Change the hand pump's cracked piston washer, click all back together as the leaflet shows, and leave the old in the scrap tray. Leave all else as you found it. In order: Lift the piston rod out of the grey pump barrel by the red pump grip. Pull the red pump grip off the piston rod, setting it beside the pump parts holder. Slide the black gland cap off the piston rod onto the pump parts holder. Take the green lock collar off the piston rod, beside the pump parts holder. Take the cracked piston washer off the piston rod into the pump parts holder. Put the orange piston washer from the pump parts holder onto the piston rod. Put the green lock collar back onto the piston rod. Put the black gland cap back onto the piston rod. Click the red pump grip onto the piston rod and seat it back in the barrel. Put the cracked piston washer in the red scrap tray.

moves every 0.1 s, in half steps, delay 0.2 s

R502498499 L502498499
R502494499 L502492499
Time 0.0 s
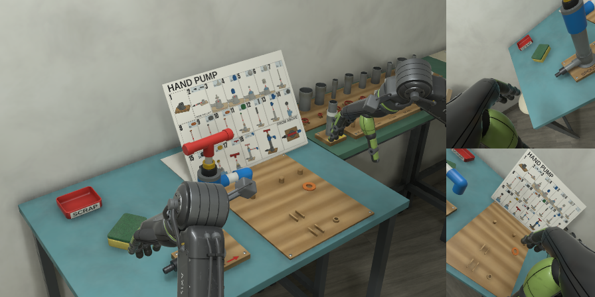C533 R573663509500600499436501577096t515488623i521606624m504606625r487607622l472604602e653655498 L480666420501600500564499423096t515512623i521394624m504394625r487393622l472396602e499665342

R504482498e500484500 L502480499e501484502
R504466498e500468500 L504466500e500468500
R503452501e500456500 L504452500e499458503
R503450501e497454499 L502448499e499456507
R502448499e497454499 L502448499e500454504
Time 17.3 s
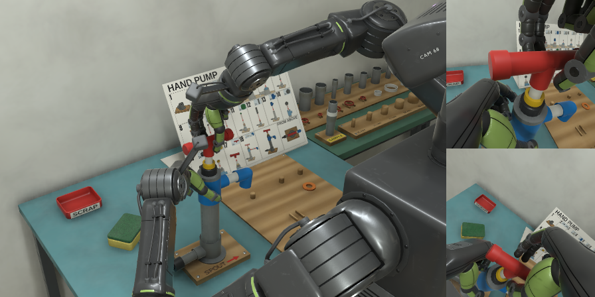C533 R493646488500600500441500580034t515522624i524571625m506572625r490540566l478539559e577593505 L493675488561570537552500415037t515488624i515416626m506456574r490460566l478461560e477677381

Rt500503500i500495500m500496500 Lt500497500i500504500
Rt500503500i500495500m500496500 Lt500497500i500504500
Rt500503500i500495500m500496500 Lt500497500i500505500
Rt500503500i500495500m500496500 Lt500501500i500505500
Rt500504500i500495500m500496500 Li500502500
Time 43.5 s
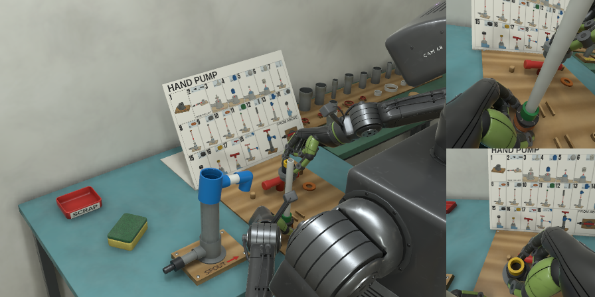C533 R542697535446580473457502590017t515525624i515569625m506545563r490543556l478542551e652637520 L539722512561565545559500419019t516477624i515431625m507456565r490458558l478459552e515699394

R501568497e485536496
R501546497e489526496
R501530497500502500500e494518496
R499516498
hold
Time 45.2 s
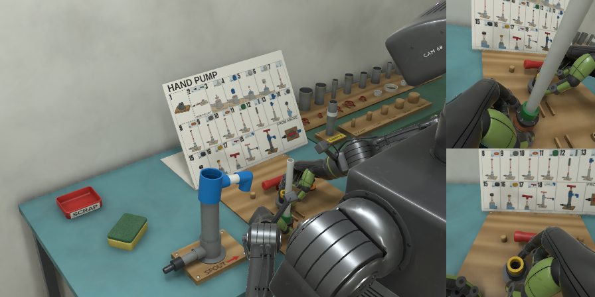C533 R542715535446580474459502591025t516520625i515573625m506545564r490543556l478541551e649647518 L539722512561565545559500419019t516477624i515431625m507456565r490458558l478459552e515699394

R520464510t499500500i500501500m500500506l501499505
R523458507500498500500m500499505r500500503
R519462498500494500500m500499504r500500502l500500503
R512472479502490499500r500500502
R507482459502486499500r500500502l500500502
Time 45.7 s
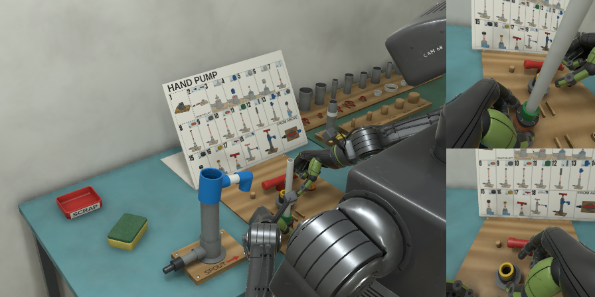C533 R547707536446580473457502590025t515519625i515574625m506544573r490540563l479539557e654640518 L539722512561565545559500419019t516477624i515431625m507456565r490458558l478459552e515699394

R501488437504482498500m500500501r500500502
R499494428503480496500
R498496436501482497500e501494502
R498496454502486499500e497492504
R499496474502492499500
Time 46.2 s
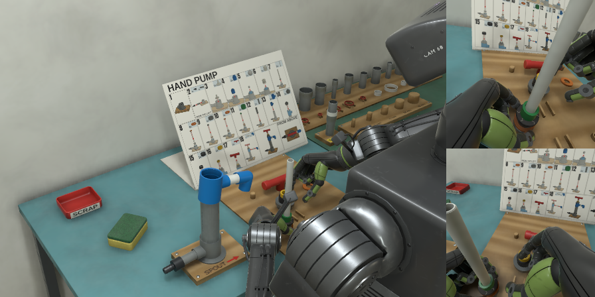C533 R548705521453582467444501583025t515519625i515574625m506544574r490540566l478539559e656639517 L539722512561565545559500419019t516477624i515431625m507456565r490458558l478459552e515699394

hold
hold
hold
R489510492
R479520484
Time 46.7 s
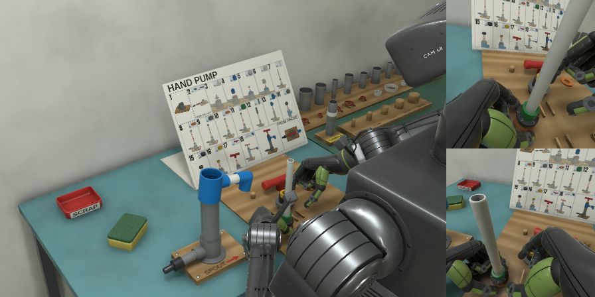C533 R548705518454582466441500581025t515519625i515574625m506544574r490540566l478539559e656638518 L539722512561565545559500419019t516477624i515431625m507456565r490458558l478459552e515699394

R472528478
R471530476
R477528480
R485520487
R492510493
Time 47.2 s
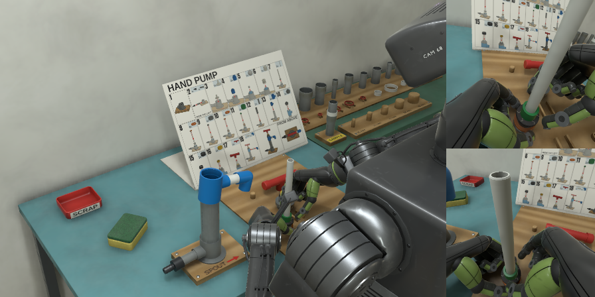C533 R541712514454582466441501581025t515519625i515574625m506544574r490540566l478539559e649646519 L539722512561565545559500419019t516477624i515431625m507456565r490458558l478459552e515699394

hold
hold
hold
Rt500506500i500495500
hold
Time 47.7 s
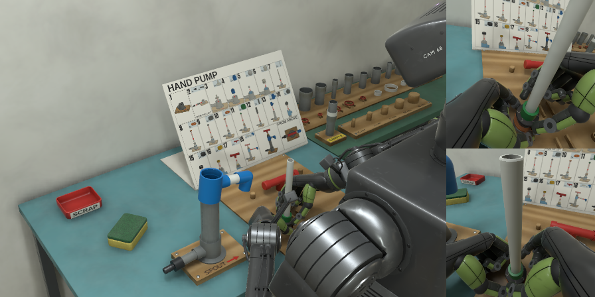C533 R540714513454582466441500581025t515519625i515574625m506544574r490540566l478539559e648647519 L539722512561565545559500419019t516477624i515431625m507456565r490458558l478459552e515699394

Rt500506500i500495500
Rt500506500i500495500
Rt500505500i500495500
Rt500505500i500495500
Rt500500499i500495500
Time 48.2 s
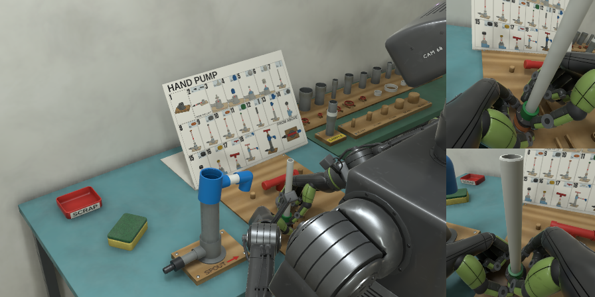C533 R540714513454582466441500581013t515527625i515566626m506544574r490540566l478539559e648647519 L539722512561565545559500419019t516477624i515431625m507456565r490458558l478459552e515699394

Ri500495500
Rt500506499i500497499
Rt501514497i501492497m500500498r500500498l501500499
Rt501520495i502486495m500500497r500500497l501500497
Rt502520494i503484494
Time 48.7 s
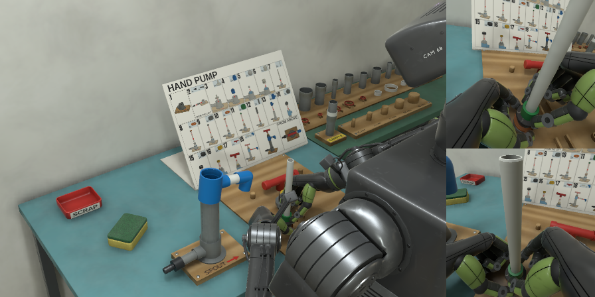C533 R540714513454582466441500581011t515528625i515564625m506544574r490540566l478539559e648647519 L539722512561565545559500419019t516477624i515431625m507456565r490458558l478459552e515699394

R499492498m500500497r500500497
R499484498m500500497r500500497l501500498
R499470498m500500497l501501498
R499456498i502484495m500500497r500500497l500501498
R499434498
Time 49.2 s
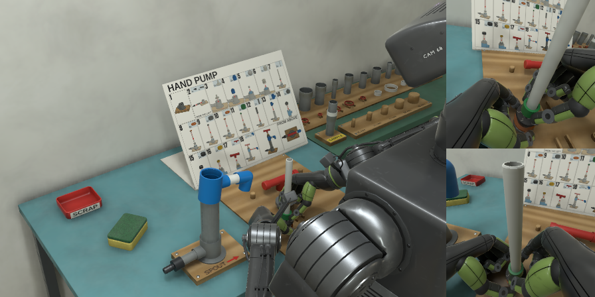C533 R540711513454582466441500581009t515529624i516563625m507544569r490540561l479540555e648646519 L539722512561565545559500419019t516477624i515431625m507456565r490458558l478459552e515699394

R499412498m500500497r500501497l500500498e511450508
R499398498e512444507
R499392498m500500497r500501498l500501498e511446504
R499394498e514450502
R499400498e507452501
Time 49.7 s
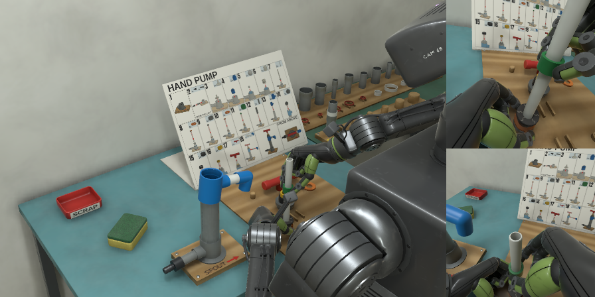C533 R540687514454582466441500581009t515530624i516564625m507544565r490541558l479541552e652633520 L539722512561565545559500419019t516477624i515431625m507456565r490458558l478459552e515699394

R499416498t501517495m500501498r500501499l500501499e509464500
R500438500
R508464503
R519482511
R527492518
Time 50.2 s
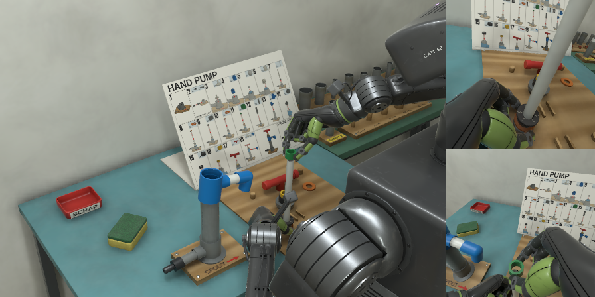C533 R541668514454582466441500581009t515530624i516564625m507545562r490542556l478542551e654625520 L539722512561565545559500419019t516477624i515431625m507456565r490458558l478459552e515699394

R531496523
R526498517
R512498506
hold
hold
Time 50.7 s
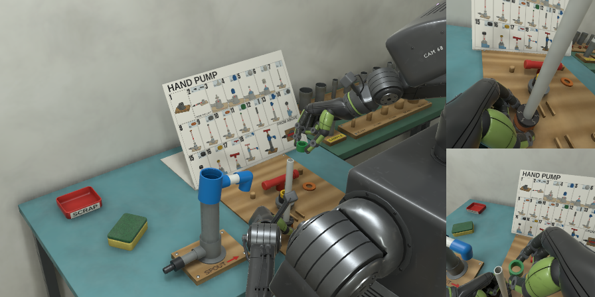C533 R547667519454582466441500581009t515530624i516564625m507545562r490542556l478542551e661624516 L539722512561565545559500419019t516477624i515431625m507456565r490458558l478459552e515699394

R499498498
R497498499t503517495r499501499
R485504510500498500500
R468512522500496500500
R448522536500492500500
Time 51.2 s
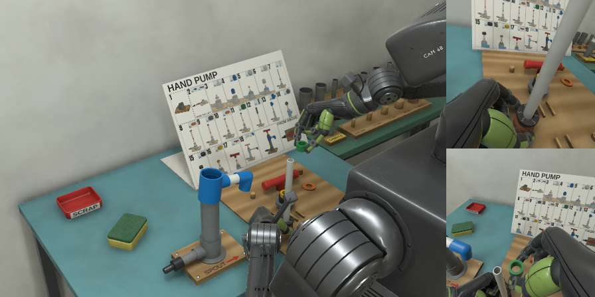C533 R546667520454582466440500580009t515530624i516564625m507545562r490543556l478542551e659625517 L539722512561565545559500419019t516477624i515431625m507456565r490458558l478459552e515699394

R432528548498490501500e432504528
R424534554498490501500e418504528
R423536557500490500500
R426546553500490500500
R431554551501492502500
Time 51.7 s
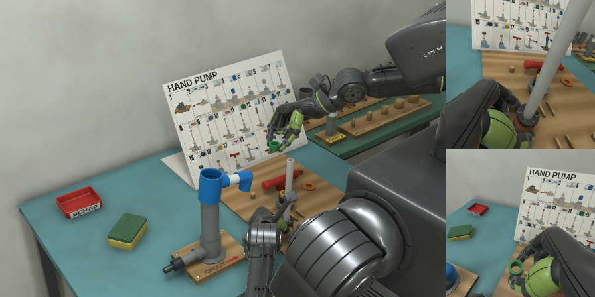C533 R528676534458581460433502574009t516530624i516564625m507545562r489543556l478542551e641627525 L539722512561565545559500419019t516477624i515431625m507456565r490458558l478459552e515699394

R439568545501494502500
R448580536503494501500
R462590527503496501500
R474596519501498502500
R485598510500498500500e457562480
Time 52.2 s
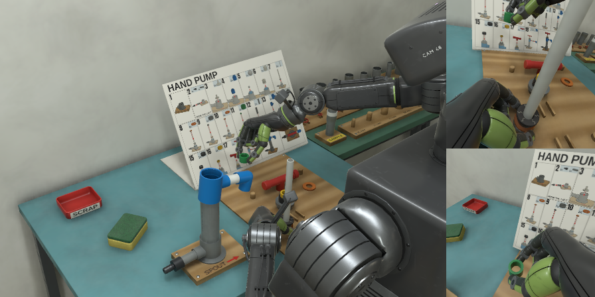C533 R513697545460581457428501569009t516530624i516564625m507545562r489543556l478542551e620640525 L539722512561565545559500419019t516477624i515431625m507456565r490458558l478459552e515699394

R494594501
R497574499
R501552497
R501532497
R501522497
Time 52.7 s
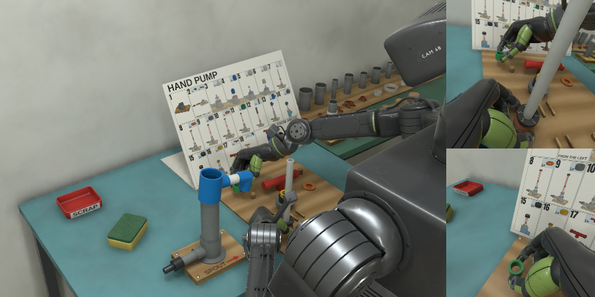C533 R511719547461581457427502569009t516530624i516564625m507545562r489543556l478542551e612654520 L539722512561565545559500419019t516477624i515431625m507456565r490458558l478459552e515699394

R499510498
hold
hold
R501500497t500513496i501487496
R501498497t500505499i500496499
Rt500499500i500501500
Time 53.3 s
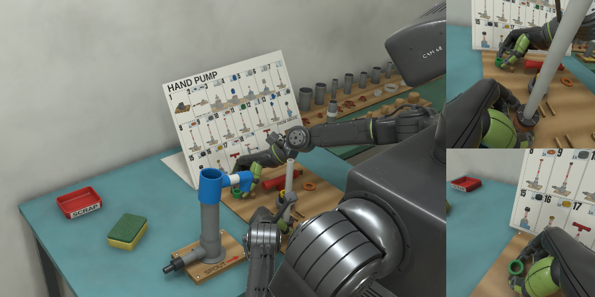C533 R511722547460581457428501569010t516530624i516563625m507545562r489543556l478542551e611657519 L539722512561565545559500419019t516477624i515431625m507456565r490458558l478459552e515699394

R502496499t500497500i500503500
R502494499t500496500i500505500
R502488499t500495500i500506500m500499505r500498504l501498503
R508472503t500497500i500504500m500499506r500499504l500499503
R515456508m500500506r500498507l500499504
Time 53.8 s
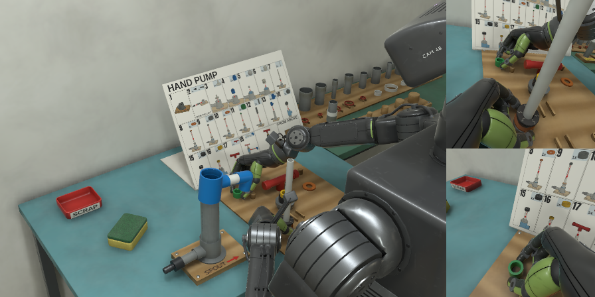C533 R511721547461581457428502569016t516525625i515567625m507545562r489543556l478542551e612656519 L539722512561565545559500419019t516477624i515431625m507456565r490458558l478459552e515699394

R518454509m499500506l500499502
R515458508m499500506r500500504l501498504e517474512
R508474503m500499504r500500502e508482507
Rm500500502r500500502l501499503
Rt499500500m500500501r500500502
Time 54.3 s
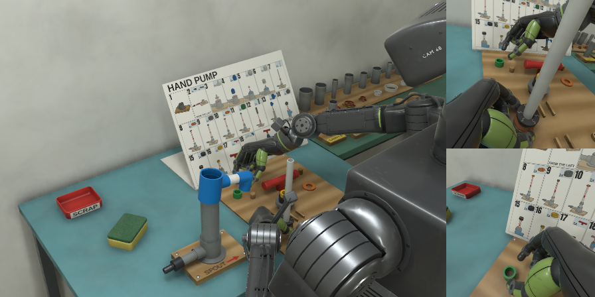C533 R515711550460581457428501569019t516523625i515571625m506544572r490541564l478539557e617649523 L539722512561565545559500419019t516477624i515431625m507456565r490458558l478459552e515699394

Rl500500502
hold
Rt500496500i499505501
Rt500486502i499516502
Rt500474501i500526501
Rt500470498i500525498l501500500
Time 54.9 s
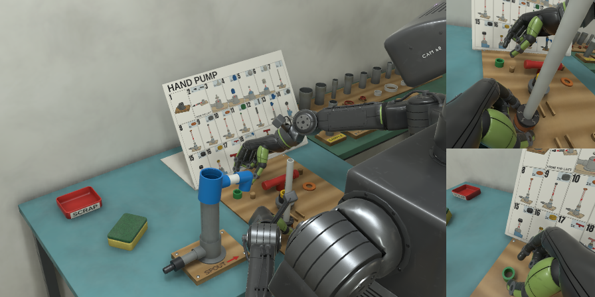C533 R515711550461581457428502569027t515519625i515577627m506543574r490541566l478539560e617649522 L539722512561565545559500419019t516477624i515431625m507456565r490458558l478459552e515699394

Rt501478496i501519496
Rt500489497
hold
hold
Ri500503499
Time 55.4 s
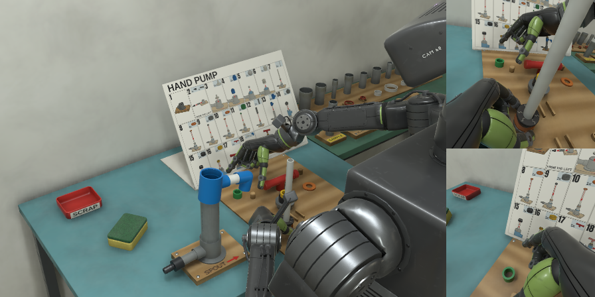C533 R515711550461581457428502569070t515488623i515603625m506543574r490541566l479539560e617649522 L539722512561565545559500419019t516477624i515431625m507456565r490458558l478459552e515699394

hold
R501492497t500513502i499491501
R501472497t501516500i500488501
R499448498t500515497i500488500
R499420498t500511492
R500402496t501512484i500492489
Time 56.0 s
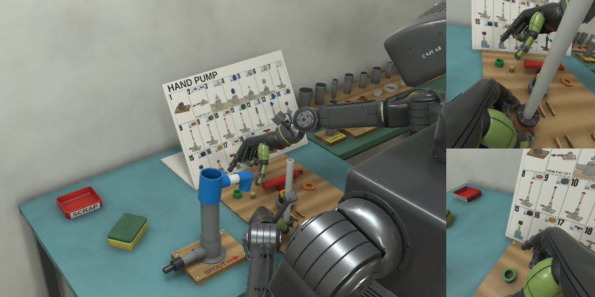C533 R515706550461581457428501569049t515503623i515591626m506543574r490541566l479539560e619646524 L539722512561565545559500419019t516477624i515431625m507456565r490458558l478459552e515699394

R501392497i501488482e515440513
R501390497500500500500t500504491e510440511
R498388496t499502497i500498493e510444506
R505392491t499502499i499500501
R518398478502502499500t500501499i499500500
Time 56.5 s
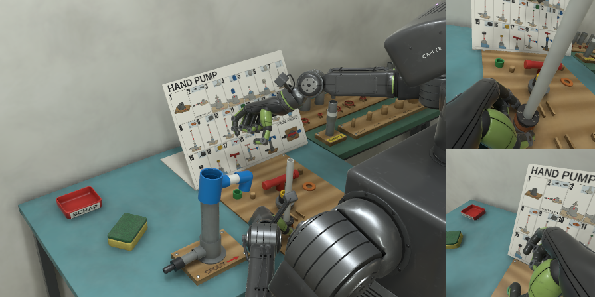C533 R515677550460581457428501569031t516515608i516578608m506543574r490541566l479539560e623631527 L539722512561565545559500419019t516477624i515431625m507456565r490458558l478459552e515699394

R535410461503506496500i500499499
R554440441505508496500
R567470428506510495500i500500499
R575488420505512493500e575478484
R574498418505512493500e571484482
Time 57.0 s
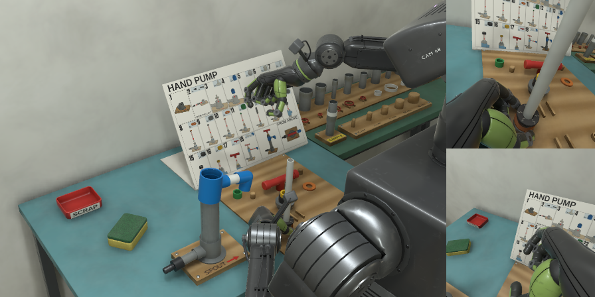C533 R526658538460584463432500574029t516516607i516578608m506543574r490541566l479539560e638620525 L539722512561565545559500419019t516477624i515431625m507456565r490458558l478459552e515699394

R572512419505510493500e566494480
R567534426505510493500
R549564445504506494500
R530588466500504496500
R512602483
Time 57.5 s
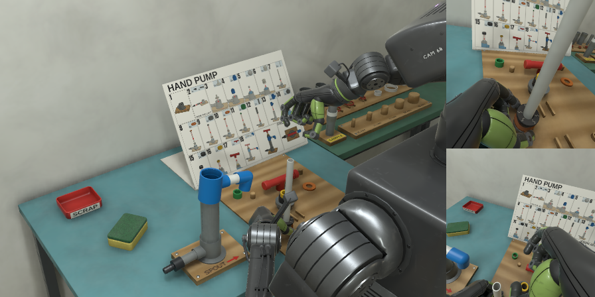C533 R544665519462588472440500580029t516516607i516578608m506543574r490541566l479539560e654620520 L539722512561565545559500419019t516477624i515431625m507456565r490458558l478459552e515699394

R503608492
R500608496
R501604497e486544502
R501600497503500501500e481540502
R499590498
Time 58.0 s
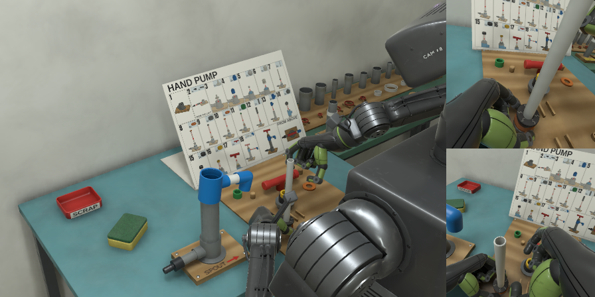C533 R546695517462588471441501581029t516516607i516578608m506543574r490541566l479539560e652632520 L539722512561565545559500419019t516477624i515431625m507456565r490458558l478459552e515699394

R499568498
R501542497
R501518497
hold
hold
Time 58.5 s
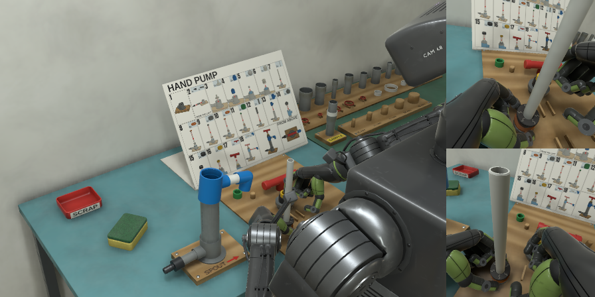C533 R546711517462588472441500581029t516516607i516578608m506543574r490541566l479539560e649640520 L539722512561565545559500419019t516477624i515431625m507456565r490458558l478459552e515699394

R491506491
R481516484
R474524479
R471526476
R477524480
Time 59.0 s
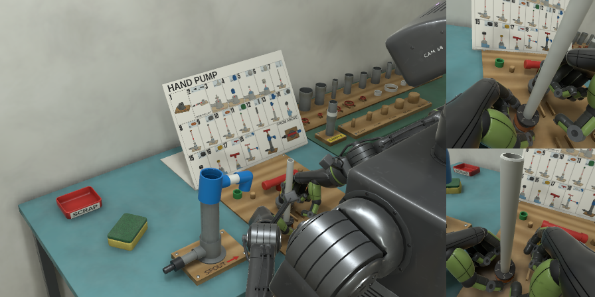C533 R542715515462588472441500581029t516516607i516578608m506543574r490541566l479539560e645643521 L539722512561565545559500419019t516477624i515431625m507456565r490458558l478459552e515699394

R487518486
R495508494
hold
hold
Rt501505500i501495500
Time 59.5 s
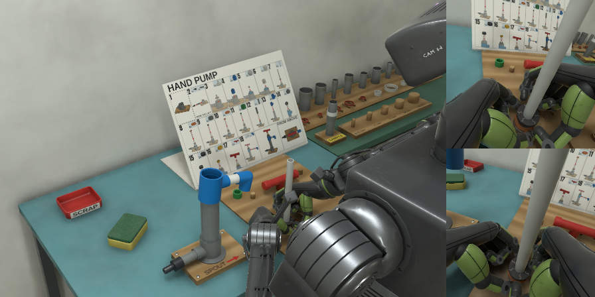C533 R539719512462588472441500581029t516516607i516578608m506543574r490541566l479539560e641648521 L539722512561565545559500419019t516477624i515431625m507456565r490458558l478459552e515699394

hold
Ri501495500
Rt500503500i500495500
Ri500495500
Ri500495500
Ri500498500
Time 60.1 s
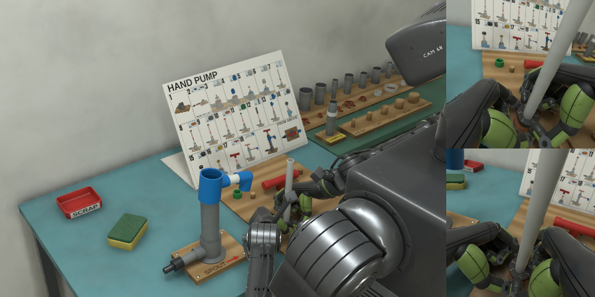C533 R539719512462588472441500581020t517522607i517570608m506543574r490541566l479539560e641648521 L539722512561565545559500419019t516477624i515431625m507456565r490458558l478459552e515699394

Rt500499499l500500499
Rt500502498i501496498m500500497r500500497l500500498
Rt500504498i501494497l501500497
Rt500504499m500500497r500500497
R500490496t500506499i501493498m500500497r500500497l501501497
R501478497m500500497
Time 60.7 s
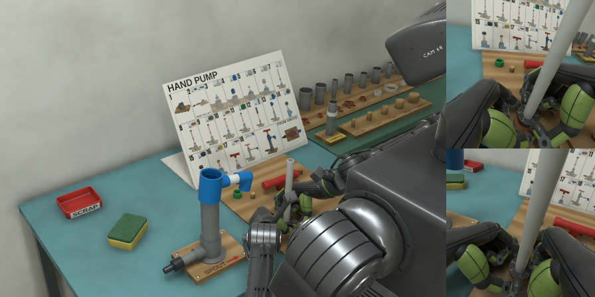C533 R539719512462588472441500581019t517522606i517569607m506543571r490541563l479539557e641648521 L539722512561565545559500419019t516477624i515431625m507456565r490458558l478459552e515699394

R499460498m500500497r500500497l500500498
R499444498m500500497r500501497l500500498e504464509
R499420498
R500400500t501506497m500500497r500501497l500501498
R499390498
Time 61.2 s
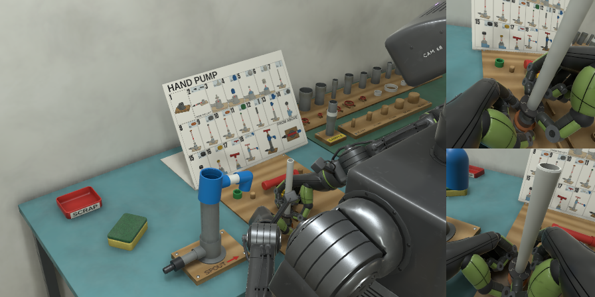C533 R539709512462588472441500581018t516523607i517568607m506544567r490541559l479540554e643640522 L539722512561565545559500419019t516477624i515431625m507456565r490458558l478459552e515699394

R499390498e512438506
R500394500m500501498r500501498l500501499
R500404500
R500426500
R503450501
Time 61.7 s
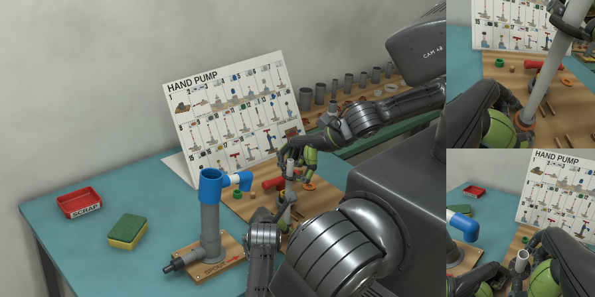C533 R539678513462588472441500581019t517523607i517568608m506544563r490542556l478541552e647626523 L539722512561565545559500419019t516477624i515431625m507456565r490458558l478459552e515699394

R513472509
R524488517
R533496522
R532498520
R519498513
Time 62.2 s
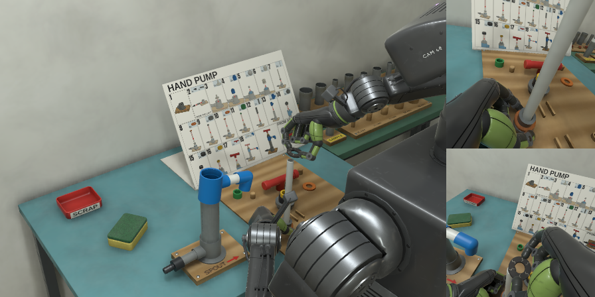C533 R543671516462588472441500581019t517523607i517568608m506545563r490542556l478541551e653623520 L539722512561565545559500419019t516477624i515431625m507456565r490458558l478459552e515699394

hold
hold
hold
R505508506499504498500
R512520516499506498500
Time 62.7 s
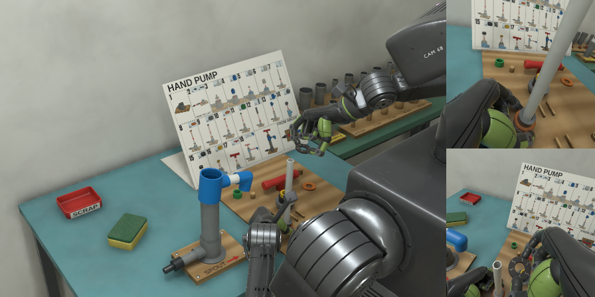C533 R546671518462588472441500581019t517523607i517568608m506545563r490542556l478541551e656623519 L539722512561565545559500419019t516477624i515431625m507456565r490458558l478459552e515699394

R519536531499510498500
R524552542499516498500
R526566545498516501500
R525576543500516500500e505518496
R522582536499514498500
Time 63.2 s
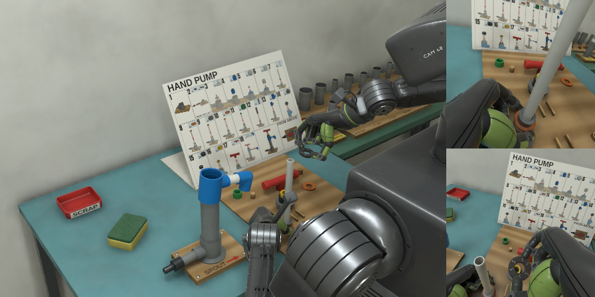C533 R551681527461588475449502586019t517523607i517568608m506545563r490542556l478541551e659627517 L539722512561565545559500419019t516477624i515431625m507456565r490458558l478459552e515699394

R516586528499510498500
R512592521500508500500
R509592514502506499500
R505588506502504499500
R503582501
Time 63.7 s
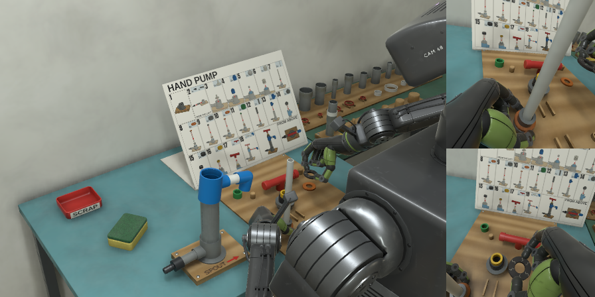C533 R556706535459588478458503591019t517523607i517568608m506545563r490542556l478541551e657635518 L539722512561565545559500419019t516477624i515431625m507456565r490458558l478459552e515699394

R501564497e481530502
R499546498
R499530498i501494499r500501500l500501499
R501520497
R499508498
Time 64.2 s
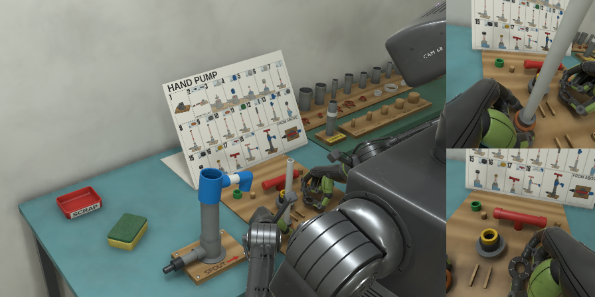C533 R557724536459589478459503591019t517523607i517569608m506545563r490542556l478541551e653643518 L539722512561565545559500419019t516477624i515431625m507456565r490458558l478459552e515699394

hold
hold
R501502497t499503498i500497499
Rt500500501i500499500
R499500498t500498500i500502500
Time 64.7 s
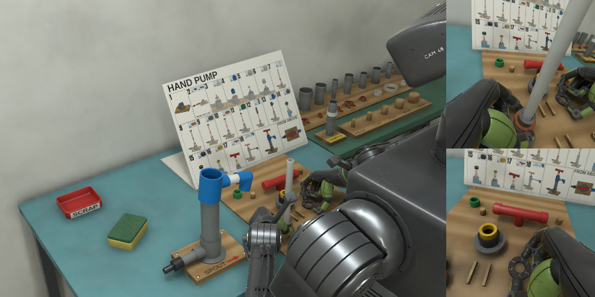C533 R557726536459588479459503591019t517523607i517569608m506545563r490543556l478542551e652644518 L539722512561565545559500419019t516477624i515431625m507456565r490458558l478459552e515699394

Rt500495501i500504500
R501496497t498491501i499510500m500499503r500499502l500499501
R502492499t498494500i498511500m500500506r500500504l501497503
R505482502i498509500m500500506r500499504l501498504
R510468506t500500499i499502500m500500506r500497504l501498506
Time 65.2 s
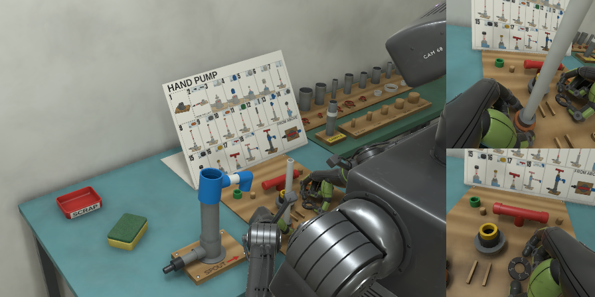C533 R557725536459589479459503591030t516515608i516577608m506544566r490543558l478541552e653644518 L539722512561565545559500419019t516477624i515431625m507456565r490458558l478459552e515699394

R518456514500504500500i500498500m500500505r500497504
R521454521500508500500t500501500m500499504r500499504l500500504
R519468526501516502500m500500503r500501503l500500502
R517488532501522502500r500500502l500500502
R520500537503528501500r500500502
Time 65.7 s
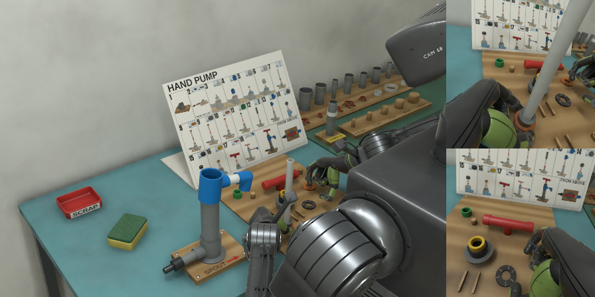C533 R561716541457588482465502594030t516516607i516578608m506543573r490540564l478539558e658638517 L539722512561565545559500419019t516477624i515431625m507456565r490458558l478459552e515699394

R520502542503532501500
R519504540503532501500
R515504537502528499500e493502503
R514502529502522499500
R509500520503516501500
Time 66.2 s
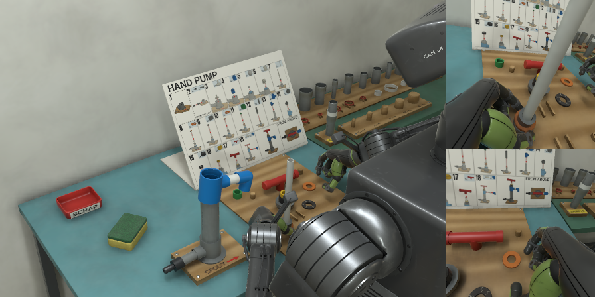C533 R566718553453588495492501600030t516516607i516578608m506544574r490540566l478539560e658640516 L539722512561565545559500419019t516477624i515431625m507456565r490458558l478459552e515699394

hold
R500498500
hold
hold
R488506499
R478516500
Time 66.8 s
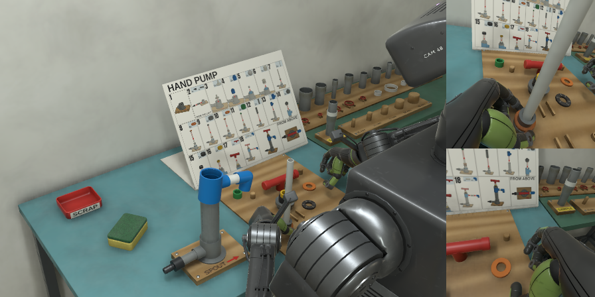C533 R568718556453588499499500600030t516516607i516578608m506544574r490540566l478539560e657641516 L539722512561565545559500419019t516477624i515431625m507456565r490458558l478459552e515699394

R467524500
R464528499
R472526498
R484518499
R493508499
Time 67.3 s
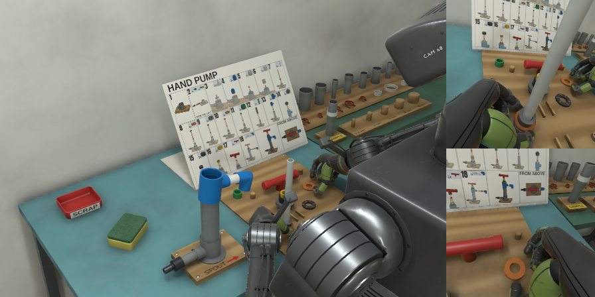C533 R560725556453588499499500600030t516516607i516578608m506544574r490540566l478539560e649646518 L539722512561565545559500419019t516477625i515431625m507456565r490458558l478459552e515699394

hold
hold
Rt501506500i501495500
hold
Ri501495500
Ri500495500
